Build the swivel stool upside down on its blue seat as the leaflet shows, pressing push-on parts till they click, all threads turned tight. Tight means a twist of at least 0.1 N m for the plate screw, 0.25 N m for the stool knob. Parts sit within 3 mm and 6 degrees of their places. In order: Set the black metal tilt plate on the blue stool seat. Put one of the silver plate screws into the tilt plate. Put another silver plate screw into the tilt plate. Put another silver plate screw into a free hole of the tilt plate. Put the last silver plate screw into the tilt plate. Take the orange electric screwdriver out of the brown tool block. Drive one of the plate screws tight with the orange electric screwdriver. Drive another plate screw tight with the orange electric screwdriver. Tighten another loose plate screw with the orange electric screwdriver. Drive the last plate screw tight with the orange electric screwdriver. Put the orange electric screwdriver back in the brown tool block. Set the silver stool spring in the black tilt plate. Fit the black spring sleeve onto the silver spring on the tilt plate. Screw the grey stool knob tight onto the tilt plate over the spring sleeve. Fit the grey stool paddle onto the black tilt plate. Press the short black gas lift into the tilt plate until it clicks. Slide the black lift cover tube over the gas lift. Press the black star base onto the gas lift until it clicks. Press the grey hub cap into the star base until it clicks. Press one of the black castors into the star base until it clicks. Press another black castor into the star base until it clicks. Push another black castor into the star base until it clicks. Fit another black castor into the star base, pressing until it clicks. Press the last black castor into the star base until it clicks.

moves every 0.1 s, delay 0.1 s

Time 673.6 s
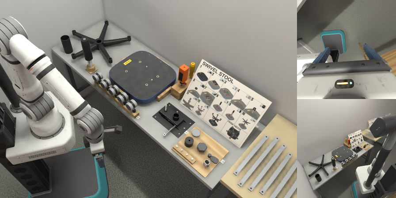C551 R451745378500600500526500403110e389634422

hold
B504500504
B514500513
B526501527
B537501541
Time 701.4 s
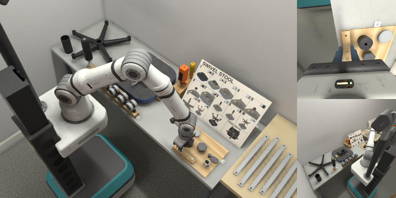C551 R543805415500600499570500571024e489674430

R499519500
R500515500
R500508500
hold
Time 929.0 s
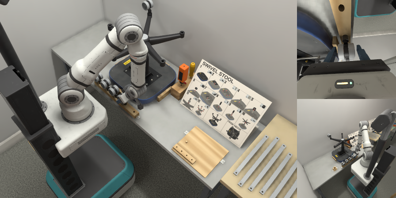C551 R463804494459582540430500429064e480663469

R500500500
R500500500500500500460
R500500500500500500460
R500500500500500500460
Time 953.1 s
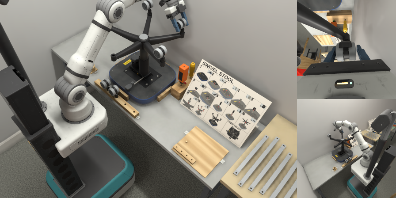C551 R545722550541583462567500574064e459663504

R488476511
R484470513
R474471510
R462478504
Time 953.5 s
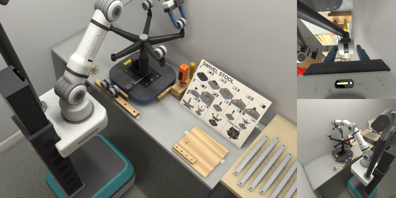C551 R541714553541583462567500574064e457662505

R449489493
R439499485
R434508479500501500500
R435513475
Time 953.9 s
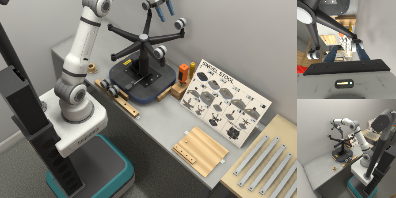C551 R522709552542583463567500574064e444652499

R437516473
R438517471500501500500
R438518470
R439522470499501501500
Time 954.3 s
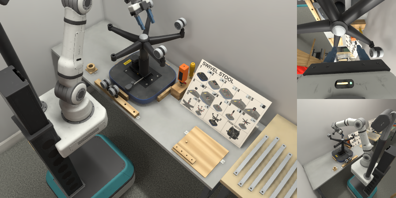C551 R496715542542582462568499574064e429641486

R441527472499501501500
R443533475
R445539480
R448545485500501501500
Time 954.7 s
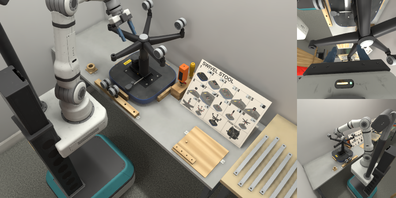C551 R473725530542582461568499573064e419636475

R452550491500502501500
R454554495
R457556498
R460558500500501500500
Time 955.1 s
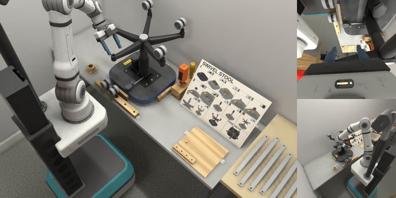C551 R453745526542582461569500572064e416637480

R463560500
R466562500500501501500
R472561499
R479559497
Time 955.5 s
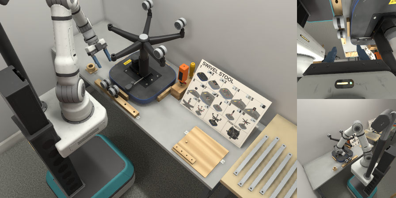C551 R438769526542582460570499572064e412644498

R488548495
R496534494
R501520494
R503512495
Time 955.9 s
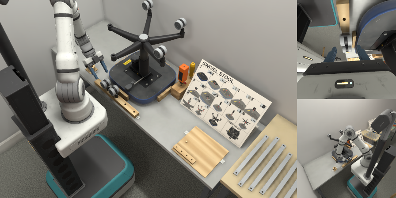C551 R432788525541582460570500571064e408655514

R502506498
hold
hold
hold
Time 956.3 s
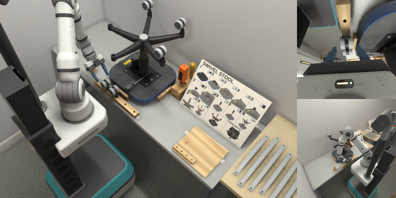C551 R433792523541582460570500571064e409657516

hold
R503506498500501500500
R506513495
R510522490
R512526487
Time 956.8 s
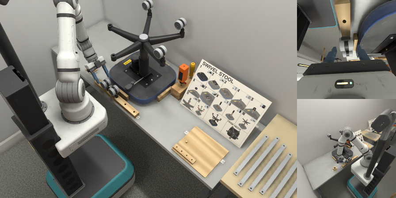C551 R434795522541582460571500571064e410658518

R512524487
R509517491
R504509495500500500500
R501503498
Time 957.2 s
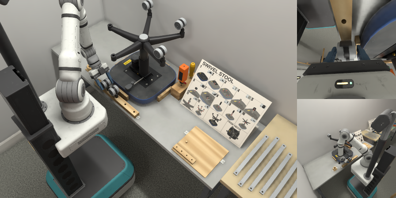C551 R439804518541582460571500571064e413665524

hold
R500499500500500500460
R500500500500500500460
R500500500500500500460
R500500500500500500460
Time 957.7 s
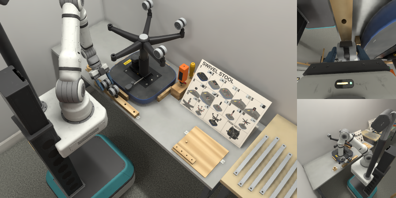C551 R439804518541582460571500571059e414665525

R500500500500500500460
R500500499500500500490
R500500499500500500490
R500500499499500500490
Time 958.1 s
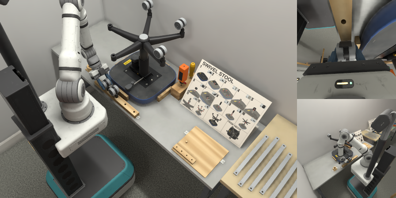C551 R439805518541582460571499571046e414666525

hold
hold
hold
hold
R500484499
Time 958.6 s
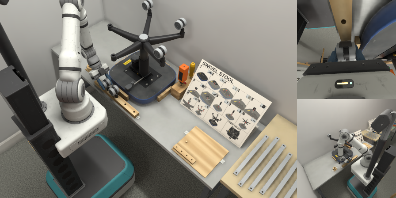C551 R439805518541582460571500571046e414666525

R499467501
R497451508
R495445518
R493443530500500500500
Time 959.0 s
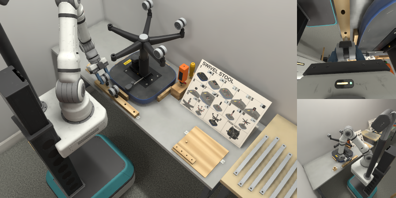C551 R438791520541582459571500571046e413657516

R491444536
R489446541
R488448543500500500500
R488449544
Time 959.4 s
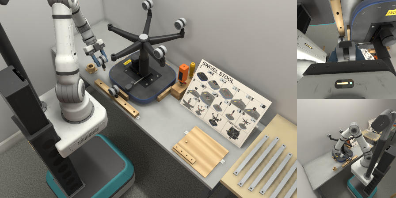C551 R434768534540582459571500571046e411647502

R488450545501500500500
R488450546
R489450547
R490449546
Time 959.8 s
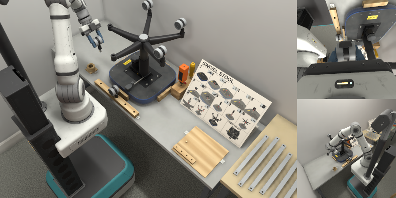C551 R429748551540583460571500571046e409645499

R492449546
R496448544
R502448541
R512451532501500500500
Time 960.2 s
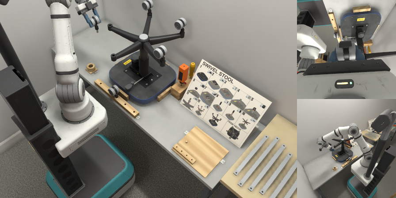C551 R426727569540583460571500571046e407648504

R521458520
R525472506
R523485497
R515495494
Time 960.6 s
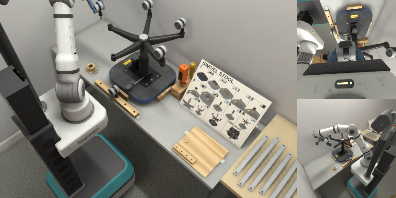C551 R434712575539583461571500571046e410650507

R509499495
R504501497
hold
hold
